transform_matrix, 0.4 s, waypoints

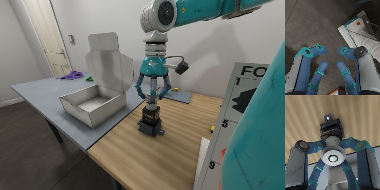R 318 -296 144, 0 2 -100, 77 64 1, 39, tips 0 -25 123, 27 0 123, 0 27 123, -26 0 123. L 420 200 258, -1 0 -100, 16 -99 0, 30, tips 0 21 123, 21 0 123, 0 -22 123, -21 0 123. Base. Head -46 26. Camera 141 -66 291, 63 -64 -44, -72 -70 0
right matrix: -0.643 0.766 0.000 0.318 0.766 0.643 0.016 -0.296 0.012 0.011 -1.000 0.144; gripper: 0.039; thumb: 0.000 -0.025 0.123; index: 0.027 0.000 0.123; middle: 0.000 0.027 0.123; ring: -0.026 0.000 0.123
left matrix: 0.987 0.162 -0.006 0.420 0.162 -0.987 0.001 0.200 -0.006 -0.002 -1.000 0.258; gripper: 0.030; thumb: 0.000 0.021 0.123; index: 0.021 0.000 0.123; middle: 0.000 -0.022 0.123; ring: -0.021 0.000 0.123
base: 0.000 0.000 0.000
head: -0.798 0.459

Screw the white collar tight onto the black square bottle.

right matrix: -0.643 0.766 0.012 0.318 0.766 0.643 0.016 -0.296 0.005 0.020 -1.000 0.141; gripper: 0.025; thumb: 0.000 -0.011 0.116; index: 0.007 0.000 0.115; middle: 0.000 0.006 0.114; ring: -0.006 0.001 0.115
left matrix: 0.987 0.162 -0.006 0.420 0.162 -0.987 0.002 0.200 -0.006 -0.002 -1.000 0.258; index: 0.022 0.000 0.124; ring: -0.022 0.000 0.123
